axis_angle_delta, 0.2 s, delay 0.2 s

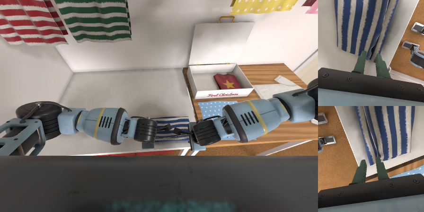R 358 -151 158, 27 2 -96, 96 6 27, 24. L 365 48 158, 27 2 -96, -96 -6 -27, 24. Base. Head 0 55. Camera 144 0 737, 57 0 -82, 0 -100 0

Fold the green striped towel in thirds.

right position: -0.7 -0.1 2.0; rotation: -0.07 1.00 0.05 1.0
left position: -0.7 0.0 2.0; rotation: -0.04 1.00 -0.04 0.9
base: 0.0 0.0 0.0
head: 0.0 -0.1
